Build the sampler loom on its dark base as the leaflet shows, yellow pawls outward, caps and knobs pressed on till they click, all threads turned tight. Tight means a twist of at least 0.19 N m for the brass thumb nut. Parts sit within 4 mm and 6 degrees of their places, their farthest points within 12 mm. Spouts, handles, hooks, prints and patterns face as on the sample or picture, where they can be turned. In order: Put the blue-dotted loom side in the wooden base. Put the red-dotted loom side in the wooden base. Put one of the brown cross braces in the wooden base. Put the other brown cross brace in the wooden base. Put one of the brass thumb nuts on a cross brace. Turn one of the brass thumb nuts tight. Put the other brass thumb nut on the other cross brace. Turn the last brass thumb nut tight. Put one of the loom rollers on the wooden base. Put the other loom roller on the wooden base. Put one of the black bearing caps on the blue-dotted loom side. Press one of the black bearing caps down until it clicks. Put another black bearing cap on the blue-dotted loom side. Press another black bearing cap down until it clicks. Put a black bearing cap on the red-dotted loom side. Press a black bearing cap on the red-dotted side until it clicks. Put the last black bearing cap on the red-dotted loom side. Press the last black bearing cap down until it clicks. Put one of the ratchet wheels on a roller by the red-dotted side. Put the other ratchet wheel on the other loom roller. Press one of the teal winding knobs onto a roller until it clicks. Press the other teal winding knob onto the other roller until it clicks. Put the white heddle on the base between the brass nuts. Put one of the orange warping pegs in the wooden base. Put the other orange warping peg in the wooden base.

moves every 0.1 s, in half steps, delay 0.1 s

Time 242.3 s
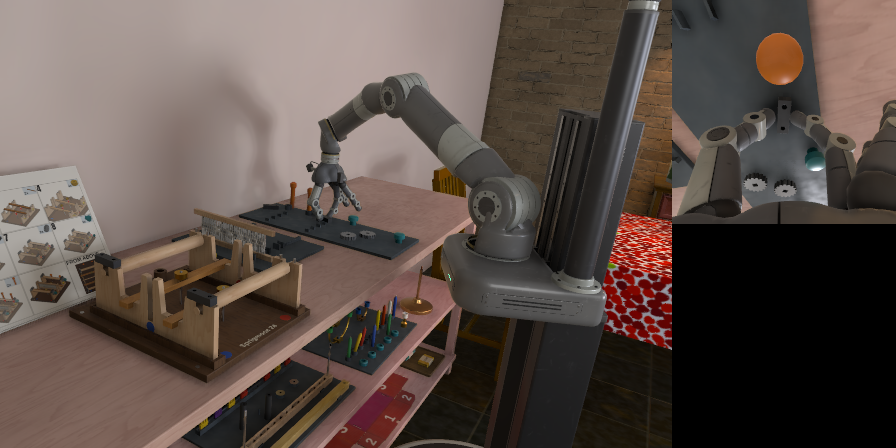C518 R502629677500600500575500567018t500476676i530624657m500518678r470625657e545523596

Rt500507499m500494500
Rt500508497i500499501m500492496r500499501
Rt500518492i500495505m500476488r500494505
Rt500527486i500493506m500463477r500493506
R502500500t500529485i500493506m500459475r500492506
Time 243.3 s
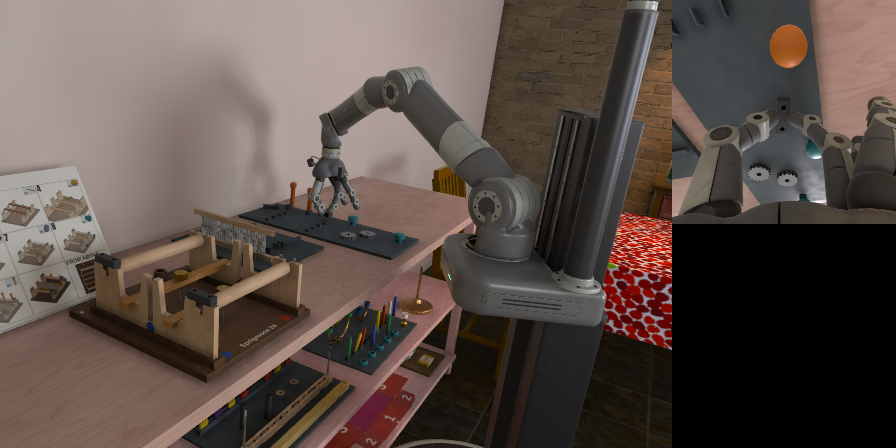C518 R502623673500600500574500567010t500481675i530611668m500514678r470611668e546517592

R489460405500496498500i500495503r500492505
R489464403498494498500i500496502r500492505
R489466401498494500500i500500499r500493503
R489470401498494500500i500498501m500458474r500496502e524448440
R489472399498494498500i500495502r500497501e524456444
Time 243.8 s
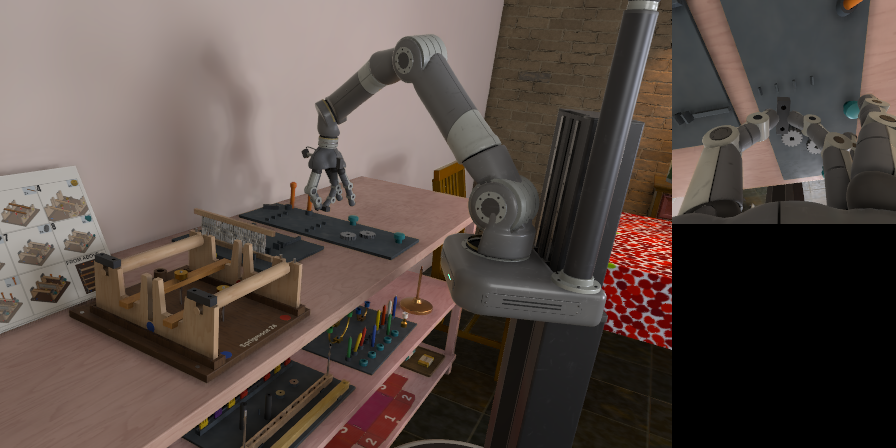C518 R499611648499600501571500571010t500481675i530603673m500514678r470599675e549498573

R489474401500494498500
R487474399500494498500
R487474399498494500500i500495502r500499500
R489478401498494500500
R489478401498496498500
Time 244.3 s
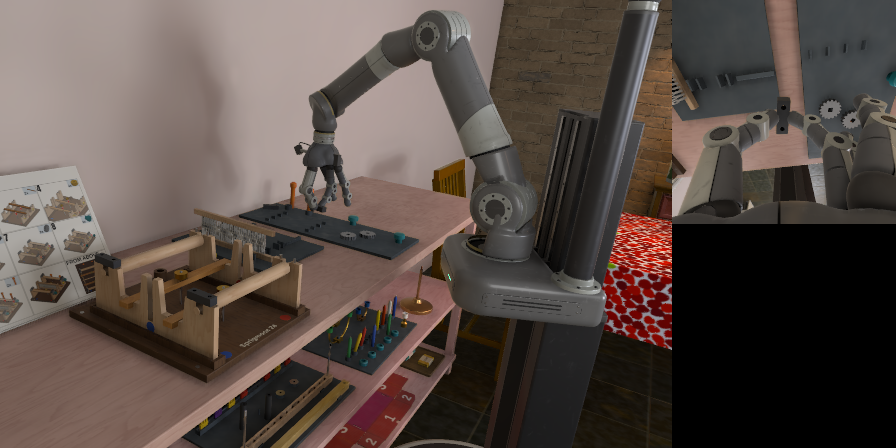C518 R496604619499600501567500574010t500481675i530597675m500514678r470595676e557487557

R487478399498496498500
R487480399498494500500
R489480399498494500500
R489480399498494498500
R489482399500494498500
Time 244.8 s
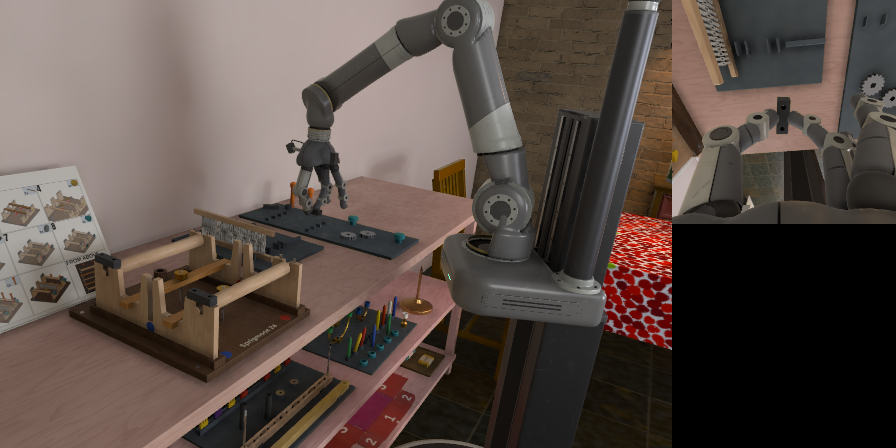C518 R493598591499600500563500578010t500481675i530595676m500514678r470595676e565480543

R489482399500494500500
R489482399498494500500
R489484397498494500500
R487486399498494500500
R489488399498494500500
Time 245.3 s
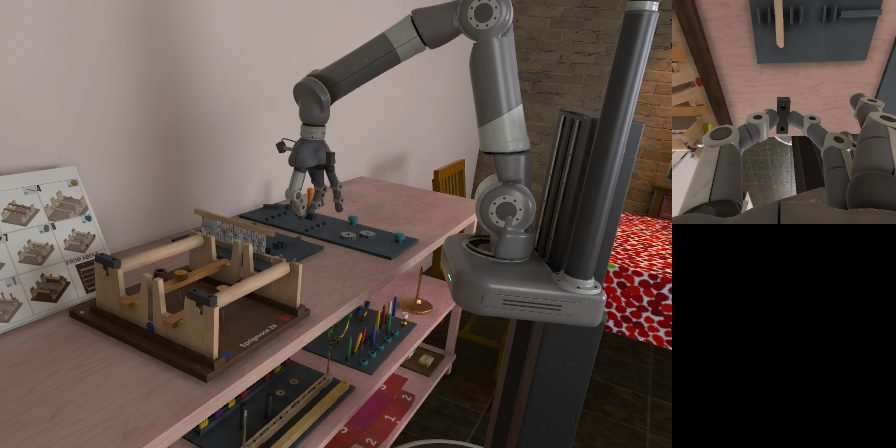C518 R490593562499600500558500581010t500481675i530595676m500514678r470595676e573477535

R489490399500494500500
R489490397500496500500
R487490397498496500500
R489494399498494500500
R489500401498494500500
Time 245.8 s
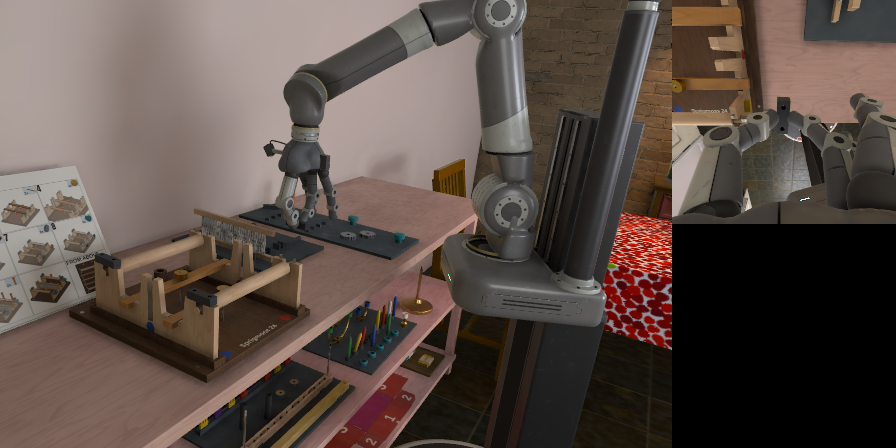C518 R486590533499600501554500584010t500481675i530595676m500514678r470595676e575476530

R490508409498496500500
R491518422500496500500
R495524452
R498524478
R500514496
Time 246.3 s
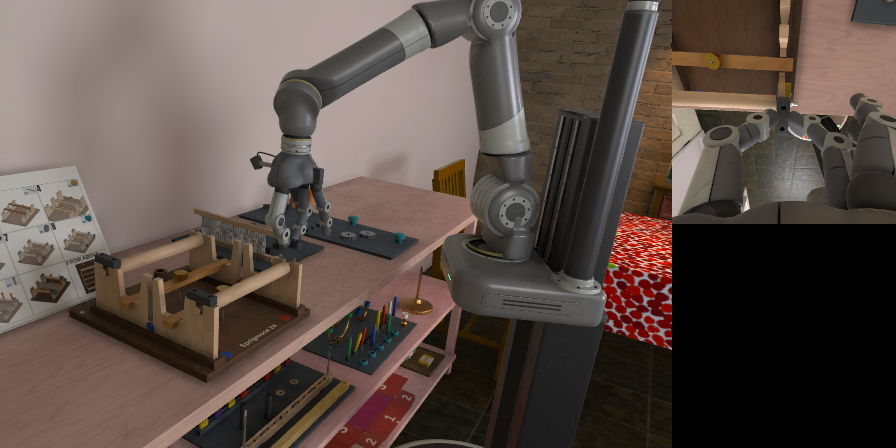C518 R484593511500600501551499586010t500481675i530594676m500514678r470595676e570477526

R500504500498500500500
hold
hold
hold
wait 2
R498510502506500498500
